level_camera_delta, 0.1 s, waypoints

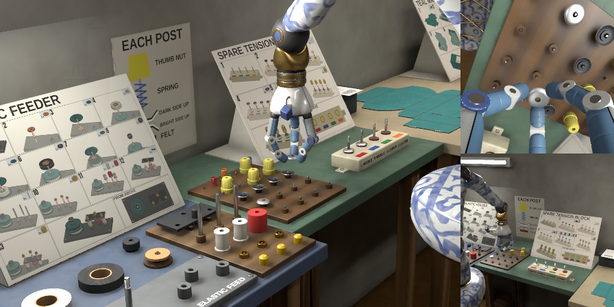R 110 491 1410, 0 100 0, -75 1 66, 23, tips 0 -20 146, 18 9 146, -16 10 147. Base. Camera 582, -1 32 95, 100 4 0

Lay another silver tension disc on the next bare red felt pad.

R548490556500499500486t500504498i494497497m505496497 B500500500
